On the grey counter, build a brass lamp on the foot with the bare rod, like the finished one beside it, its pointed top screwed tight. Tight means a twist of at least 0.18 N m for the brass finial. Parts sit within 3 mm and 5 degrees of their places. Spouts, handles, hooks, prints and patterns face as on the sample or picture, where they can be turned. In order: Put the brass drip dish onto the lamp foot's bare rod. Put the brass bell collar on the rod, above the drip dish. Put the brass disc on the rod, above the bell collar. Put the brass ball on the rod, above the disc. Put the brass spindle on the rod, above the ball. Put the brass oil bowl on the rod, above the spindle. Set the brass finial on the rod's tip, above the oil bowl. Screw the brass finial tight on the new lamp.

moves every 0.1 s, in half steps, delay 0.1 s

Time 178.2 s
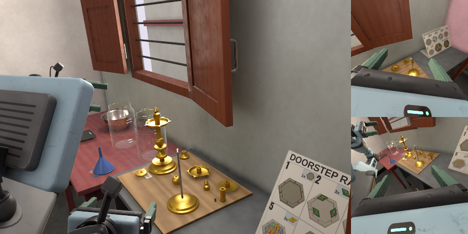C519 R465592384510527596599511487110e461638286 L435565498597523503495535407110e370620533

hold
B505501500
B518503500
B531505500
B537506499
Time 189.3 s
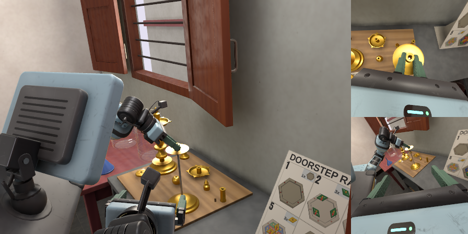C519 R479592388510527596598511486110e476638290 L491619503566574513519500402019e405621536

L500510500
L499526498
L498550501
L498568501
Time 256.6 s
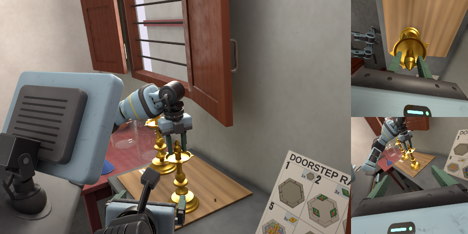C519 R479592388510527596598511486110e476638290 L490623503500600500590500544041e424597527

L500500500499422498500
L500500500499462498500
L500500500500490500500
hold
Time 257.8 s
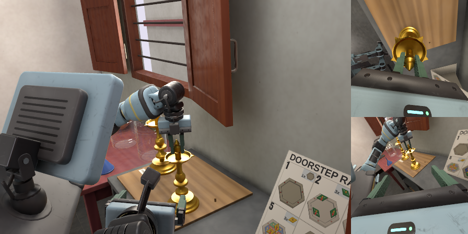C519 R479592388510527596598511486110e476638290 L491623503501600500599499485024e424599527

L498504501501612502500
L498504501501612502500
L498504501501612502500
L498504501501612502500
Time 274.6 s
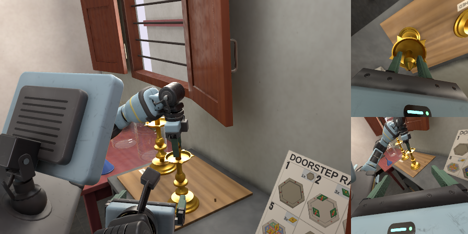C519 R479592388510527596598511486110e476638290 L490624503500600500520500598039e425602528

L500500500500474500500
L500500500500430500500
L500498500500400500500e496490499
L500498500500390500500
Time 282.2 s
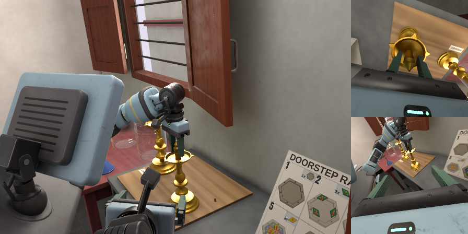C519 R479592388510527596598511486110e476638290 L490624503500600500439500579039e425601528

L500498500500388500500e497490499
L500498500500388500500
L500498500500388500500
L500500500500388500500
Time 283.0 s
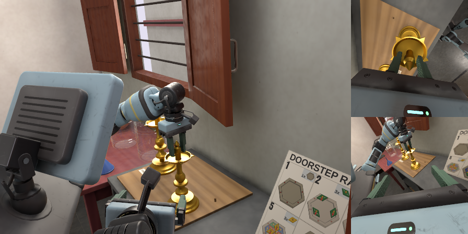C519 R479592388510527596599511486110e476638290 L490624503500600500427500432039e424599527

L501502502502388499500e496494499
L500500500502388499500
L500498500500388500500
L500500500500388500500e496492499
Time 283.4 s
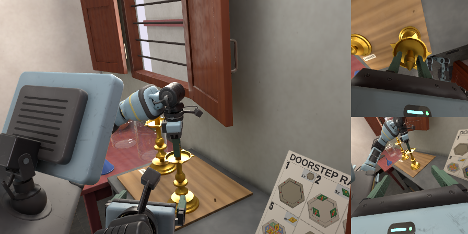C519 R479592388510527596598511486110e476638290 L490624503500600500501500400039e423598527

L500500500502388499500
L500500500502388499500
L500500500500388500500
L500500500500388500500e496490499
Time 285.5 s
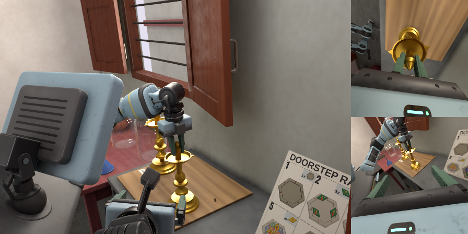C519 R479592388510527596598511486110e476638290 L490624503501600500592499539024e422594527

L498504501499610503500
L498504501499610503500e503506501
L498506501499610503500
L498506501499608503500
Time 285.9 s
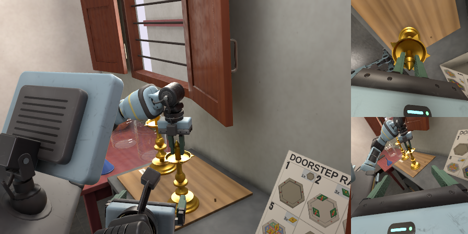C519 R479592388510527596598511486110e476638290 L491624503501600500592499460024e422596527

L498506501501608502500e502502499
L498506501501610502500
L498506501501610502500
L498506501501610502500
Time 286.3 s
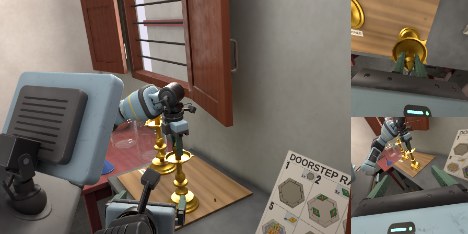C519 R479592388510527596598511486110e476638290 L491624503501600500535499406024e423597527

L498506501501602502500
L498506501501564502500
L498504501501524502500e500498500
hold
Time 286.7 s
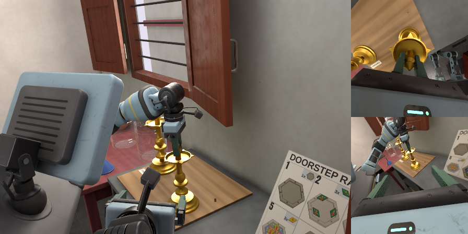C519 R479592388510527596598511486110e476638290 L491624503501600499469500405024e423599528

hold
L498506501501536502500
L498506501501574502500
L498506501501590502500e502502499
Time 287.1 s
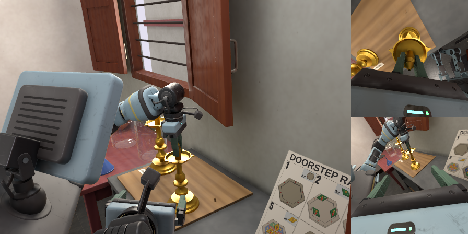C519 R479592388510527596598511487110e476638290 L491624503501600499457500410024e423598528

L498506501501590502500
L498506501501590502500
L499506503501584502500
L499504503503554501500
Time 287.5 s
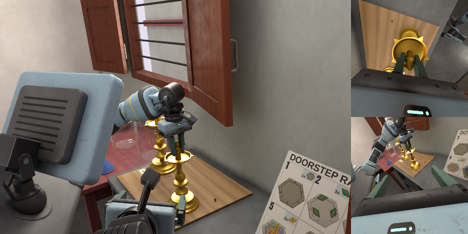C519 R479592388510527596598511486110e476638290 L491624503501600499411500455024e424599528

L499504503503520501500
hold
hold
L499506503503536501500
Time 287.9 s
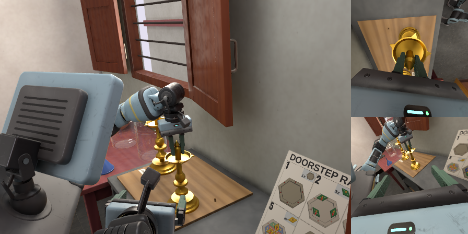C519 R479592388510527596598511486110e476638290 L491624503501600499402501478024e424600528

L499506503503574501500e500498500
L499506503503590501500
L499506503503590501500
L499506503503590501500
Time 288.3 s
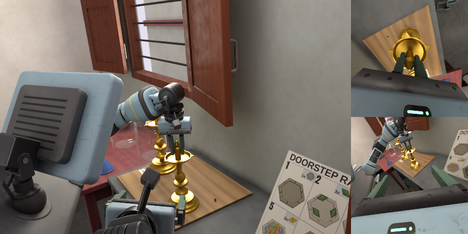C519 R479592388510527596599511487110e476638290 L490624503501600499402501521024e424600528

L499506503503586501500
L501504502503554501500
L501504502503520501500
hold
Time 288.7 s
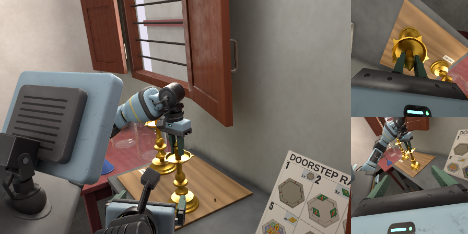C519 R479592388510527596598511486110e476638290 L490624503500600499429501570024e425601528

hold
L499504503502536499500e498498501
L501506502502572499500
L501506502501588502500
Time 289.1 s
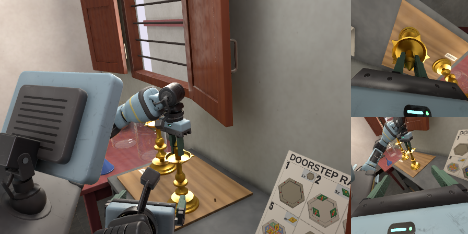C519 R479592388510527596598511486110e476638290 L490624503500600499438501578024e425601528

L501506502500590500500
L500506500500590500500e498500501
L500506500500582500500
L500506500500552500500
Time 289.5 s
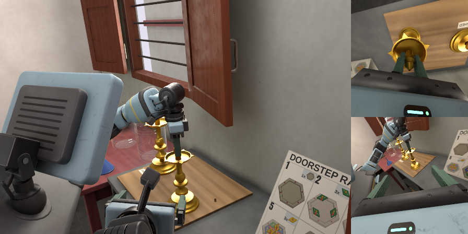C519 R479592388510527596598511486110e476638290 L490624503500600499498501600024e425602528

L500504500500520500500
hold
hold
L500504500500500500515
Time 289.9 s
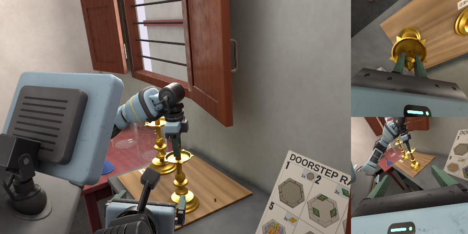C519 R479592388510527596598511486110e476638290 L490624503500600500522500598024e425602528

hold
hold
hold
L499506498
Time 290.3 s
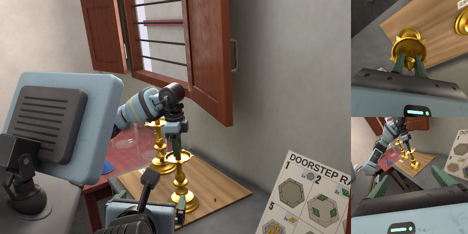C519 R479592388510527596598511486110e476638290 L490624503501600500522500598035e425602528

hold
L499500498502492499500
L500498500502456499500
L500498500500418500500
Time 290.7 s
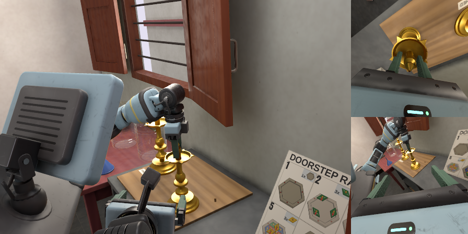C519 R479592388510527596598511486110e476638290 L490625503500600500520500598039e425602528

L500498500500398500500e497490499
L500498500500396500500
L500498500500396500500
L500498500500394500500
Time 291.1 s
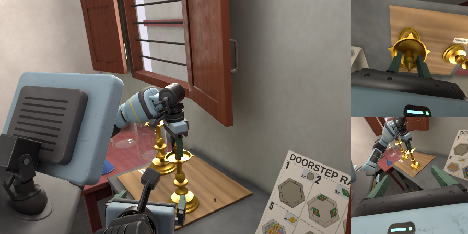C519 R479592388510527596598511486110e476638290 L490625503500600500454500589039e424601528

L500498500502394499500
L500498500502396499500e496490499
L500500500499396498500
L500500500499396498500
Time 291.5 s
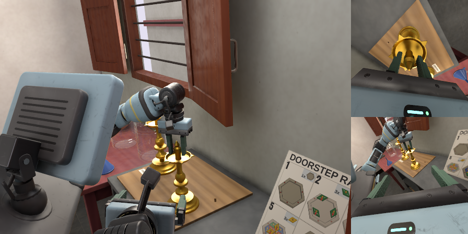C519 R479592388510527596598511486110e476638290 L490624503500600500405500531039e424600527

L500500500500396500500
L500500500500396500500
L500500500502394499500e497490499
L500500500502394499500
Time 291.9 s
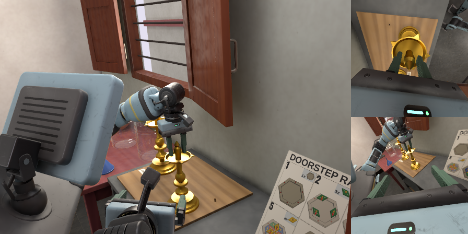C519 R479592388510527596598511486110e476638290 L490624503500600500410500456039e424600528

L500500500500396500500
L500500500500396500500
L500500500500396500500e496490499
L500500500502402499500
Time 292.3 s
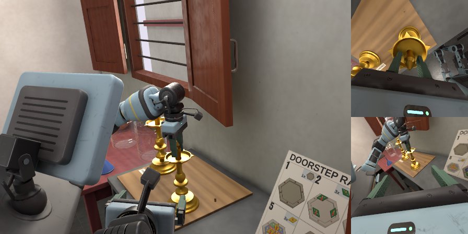C519 R479592388510527596598511486110e476638290 L490624503500600500467500406039e424598527

L500500500502438499500
L500500500500478500500
hold
L500500500
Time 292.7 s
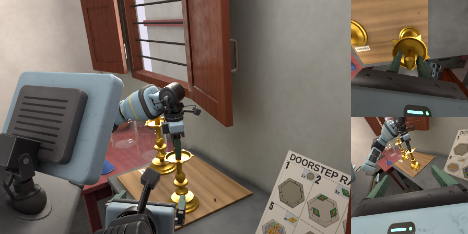C519 R479592388510527596598511486110e476638290 L490624503500600500513500401039e423597527

L500500500500506500475
L500502500500538500500
L500502500500572500500
L500502500500588500500
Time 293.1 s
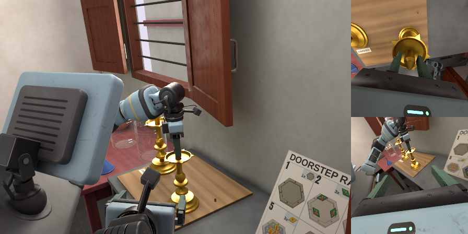C519 R479592388510527596598511486110e476638290 L490624503500600500502500400039e423597527

L500502500500590500500
L500502500498590501500e500500500
L500502500498584501500
L500502500500554500500
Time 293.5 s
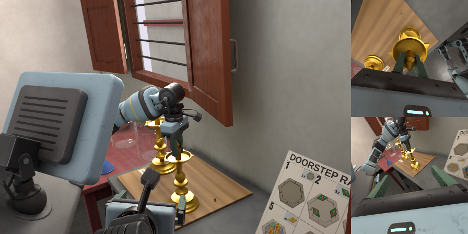C519 R479592388510527596598511486110e476638290 L490625503500600500440500420025e423598528

hold
hold
L500502500500500500500
hold
hold
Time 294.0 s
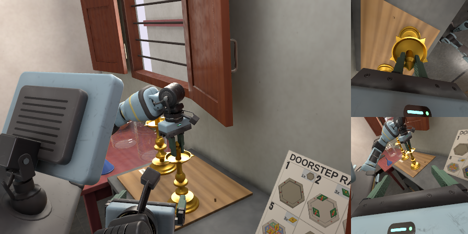C519 R479592388510527596598511486110e476638290 L490625503500600500423500437024e424599528

L500504500500536500500
L500504500500574500500
L500504500500590500500
L500504500500592500500e500500500
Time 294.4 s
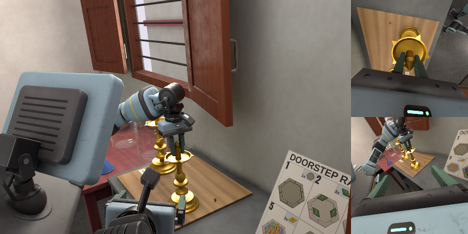C519 R479592388510527596598511486110e476638290 L490625503500600500406500467024e424599528

L500504500499592503500
L500504500499584503500
L500504500501554502500
hold
